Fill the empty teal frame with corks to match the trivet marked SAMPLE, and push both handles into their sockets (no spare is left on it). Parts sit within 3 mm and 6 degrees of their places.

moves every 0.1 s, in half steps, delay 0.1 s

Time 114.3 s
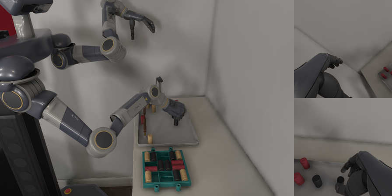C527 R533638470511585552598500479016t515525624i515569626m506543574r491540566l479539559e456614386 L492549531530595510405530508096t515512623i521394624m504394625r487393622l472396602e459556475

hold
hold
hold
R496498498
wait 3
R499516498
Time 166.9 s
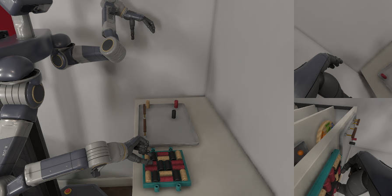C527 R498641398582557504496499600013t515527625i515567626m506544571r490540563l478540558e388626348 L492549531530595510405530508096t515512623i521394624m504394625r487393622l472396602e459556475

R496450549515516517500t500499500i500501500m500500502r500500502
R495466570523524524500m500500502r500500502
R496482584528530528500
R494490589530532531500m500500501
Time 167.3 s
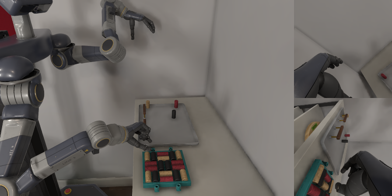C527 R498633410573569501511487598014t515526625i515568625m506544573r490540566l479539560e396626347 L492549531530595510405530508096t515512623i521394624m504394625r487393622l472396602e459556475

R494494589531534533500
R496496588531534533500
R496496588530534531500
R495496586530534531500
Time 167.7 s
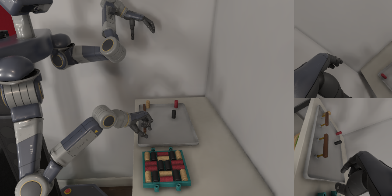C527 R497633429554584502540472587015t515526625i515568625m506544574r490540566l479539560e409634359 L492549531530595510405530508096t515512623i521394624m504394625r487393622l472396602e459556475

R495496586530532531500
R495498586530532531500
R495498586530532531500
R495498586532532530500e556490548
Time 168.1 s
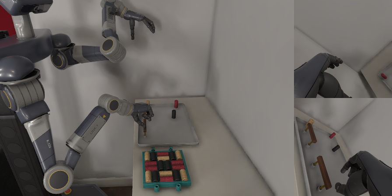C527 R495633449533594511567468567015t515526625i515568625m506544574r490540566l479539560e421637372 L492549531530595510405530508096t515512623i521394624m504394625r487393622l472396602e459556475

R495498586532534530500e553488547
R495498586531534533500
R495498586531532533500
R494498585532532530500
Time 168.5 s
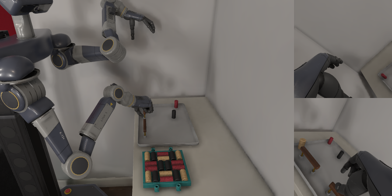C527 R494633471513595529590477537015t515526625i515568625m506544574r490540566l479539560e435634387 L492549531530595510405530508096t515512623i521394624m504394625r487393622l472396602e459556475

R493502583532532530500
R493506583530532531500
R493510576526530529500
R493512560522524522500
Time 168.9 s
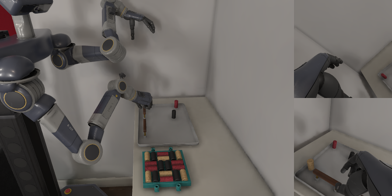C527 R493634487502589546599492513015t515526625i515568625m506544574r490540566l479539560e439633396 L492549532530595510405530508096t515512623i521394624m504394625r487393622l472396602e459556475

R495514538515516514500
R498512517509508507500e501498506
R498506504
R499500498
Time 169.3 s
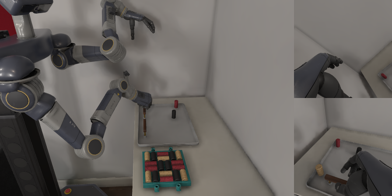C527 R492636495499584554600500502015t515526625i515568625m506544574r490540566l479539560e440632403 L492549532530595510405530508096t515512623i521394624m504394625r487393622l472396602e459556475

hold
R499498498500500500500
R497498499
R497506499
R496520500
R496528498
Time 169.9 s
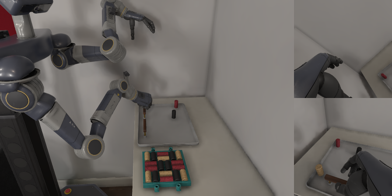C527 R492638495499584554600500502015t515526625i515568625m506544574r490540566l479539560e439633402 L492549532530595510405530508096t515512623i521394624m504394625r487393622l472396602e459556475

R496524498
R497514499t500506500i500495500
R498508501
Rt500506500i500495500
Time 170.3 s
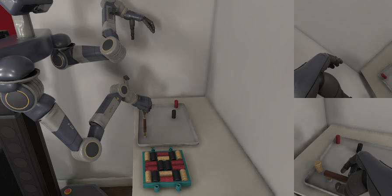C527 R492642495499584554600500502013t515527625i515567625m506544574r490540566l479539560e437634401 L492549532530595510405530508096t515512623i521394624m504394625r487393622l472396602e459556475

R497500499500498500500t500505500i500495500
Rt500505500i500495500
Rt500505500i500495500
Rt501504499i501496499
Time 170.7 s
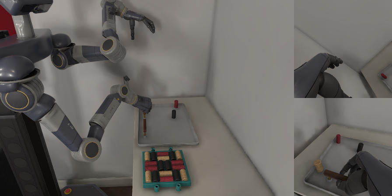C527 R492643495498584554600500503003t515534625i515561626m506544574r490540566l479539560e437634401 L492549532530595510405530508096t515512623i521394624m504394625r487393622l472396602e459556475

Rt501512496i502488496m500500498r500500498l500500498
Rt502519492i503481492m500500497r500500497l500500497
R499488498t502521491i504480491m500500497r500500497l501500497
R497470499t502522491i504479491m500500497r500500497l501501497
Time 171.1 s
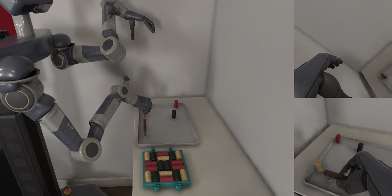C527 R492643495498584554600500503001t515536624i516559625m506544572r490540564l479539557e437634401 L492549532530595510405530508096t515512623i521394624m504394625r487393622l472396602e459556475

R497450499t502522492m500500497r500500497
R499436498m500500497r500500497l500500498
R501440486500506500500t504521492m500500497r500500497l500500498
R504462463500514500500e511494491
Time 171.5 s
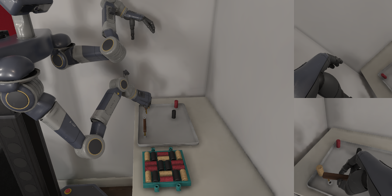C527 R492631495498584554600500503000t513536624i518559625m506544568r490540560l479540554e442630404 L492549532530595510405530508096t515512623i521394624m504394625r487393622l472396602e459556475

R507480433500522500500t505521492m500500497r500501497l500501498e490510476
R512492402500534500500e472522468
R514498382500542500500t506521492m500500497l500501498e461528465
R515500375500544500500e459526466
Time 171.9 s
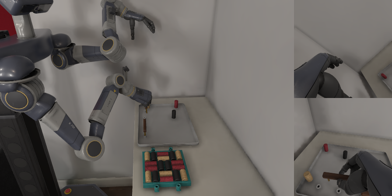C527 R494627481508584554599500486000t514536624i518559625m507544565r490541557l479540552e439632399 L492549532530595510405530508096t515512623i521394624m504394625r487393622l472396602e459556475

R517500374500546500500m500501498r500501499l500501499e459522470
R516500377500546500500e461520474
R516502377498546501500
R518502376498546501500r499502499
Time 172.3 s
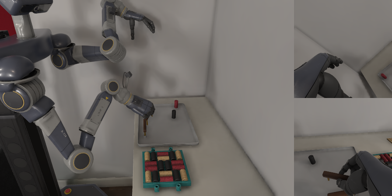C527 R499627450527583548586501450001t515536624i518559625m507545563r490542556l478542551e428639391 L492549531530595510405530508096t515512623i521394624m504394625r487393622l472396602e459556475

R518500376497546499500
R518500376497544499500
R518500376500546500500e487502482
R519498378500546500500
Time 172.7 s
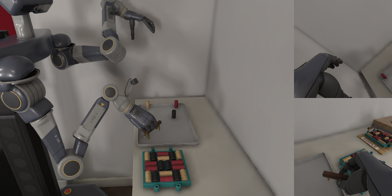C527 R503628426540584537568500426001t515536624i518559625m507545563r490543556l478542551e423641389 L492549531530595510405530508096t515512623i521394624m504394625r487393622l472396602e459556475

R517500379498546501500
R517500379498546501500
R517502379500544500500
R518508380499544498500
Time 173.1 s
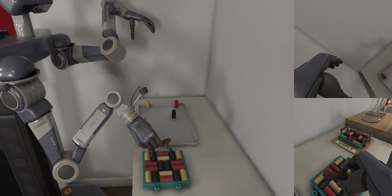C527 R508628398550584521538501408001t515536624i518559625m507545563r490543556l478542551e423640386 L492549531530595510405530508096t515512623i521394624m504394625r487393622l472396602e459556475

R518516392497540499500t506522492e509494481
R514522413500534500500
R508524442500522500500
R503518473499510498500
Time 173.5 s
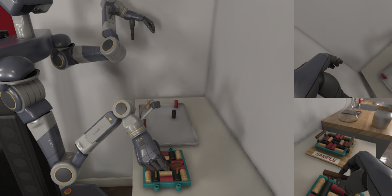C527 R512631374554584506509501400001t517536624i518559625m507545563r490543556l478542551e424639383 L492549531530595510405530508096t515512623i521394624m504394625r487393622l472396602e459556475

R499512494
R498504501500502500500
Rt501522491
hold
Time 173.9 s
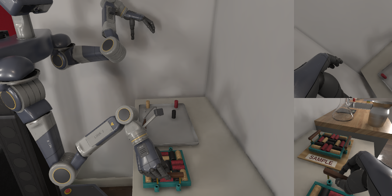C527 R513635370554584503504501400001t519536625i518559625m507545563r490543556l478542551e423640383 L492549531530595510405530508096t515512623i521394624m504394625r487393622l472396602e459556475

hold
hold
hold
R498496504
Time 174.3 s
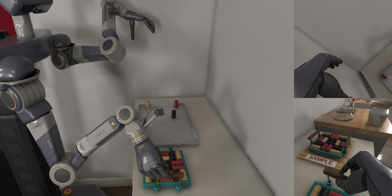C527 R513635370554584503504501400001t518536624i518559625m507545563r490543556l478542551e423640383 L492549531530595510405530508096t515512623i521394624m504394625r487393622l472396602e459556475

hold
R498498501
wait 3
R498504501499498503500
R498508501499496505500
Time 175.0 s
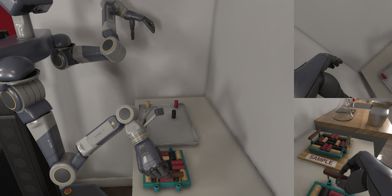C527 R513634371554584503504501400001t518536624i518559625m507545563r490543556l478542551e423640383 L492549531530595510405530508096t515512623i521394624m504394625r487393622l472396602e459556475

R498508501497494506500
R498508501497494506500
R498510501
R498510501
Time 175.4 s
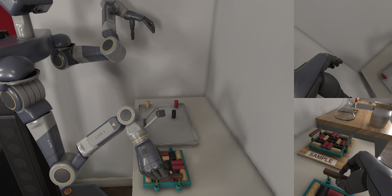C527 R513637371550587503508499400001t518536624i518559625m507545563r490543556l478542551e423640383 L492549531530595510405530508096t515512623i521394624m504394625r487393622l472396602e459556475

R498510501
R498510501
R498510501
R498510501
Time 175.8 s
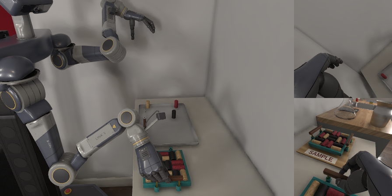C527 R513640371550587503508499400001t518536624i518559625m507545563r490543556l478542551e421640384 L492549531530595510405530508096t515512623i521394624m504394625r487393622l472396602e459556475

R498508501
R497508499
R497508499
R498506501
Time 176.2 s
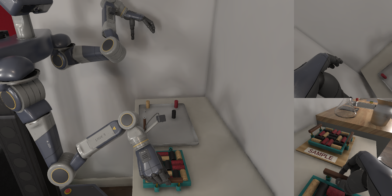C527 R513642371550587503508499400001t518536624i518559625m507545563r490543556l478542551e420641384 L492549531530595510405530508096t515512623i521394624m504394625r487393622l472396602e459556475

R498506501
Rt501521492
hold
hold
R498502501t500515495i501485495
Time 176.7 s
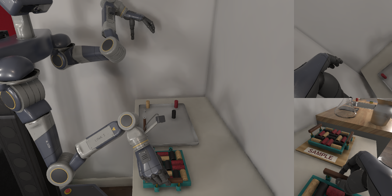C527 R513642371550586503508499400001t518536624i518559625m507545563r490543556l478542551e420641384 L492549531530595510405530508096t515512623i521394624m504394625r487393622l472396602e459556475

Rt500504499i500496499
R498502501t500499500i500501500
Rt500498500i500502500
Rt500497500i500503500
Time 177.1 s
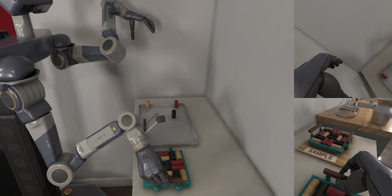C527 R513642371550587503508499400003t518534625i517561626m507545563r490543556l478542551e420641384 L492549531530595510405530508096t515512623i521394624m504394625r487393622l472396602e459556475

Rt500495500i500504500m500500501
Rt499493500i499506500m500499505r500499502l500499501
R497496499t498494500i498504500m500498507r500498506l501498505
Rm500498508r500499504l500498504
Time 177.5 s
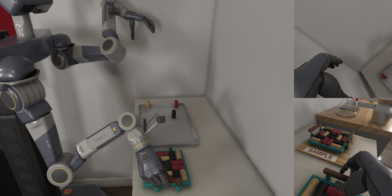C527 R513642371550587503508499400012t517528625i517566626m507544566r490542557l478541552e420641384 L492549531530595510405530508096t515512623i521394624m504394625r487393622l472396602e459556475

Rm500500503r500498506l501498504
Rt499500500m500500502r500499505l501498503
Rm500500502r500499505l501499503
Rm500500502r500500502
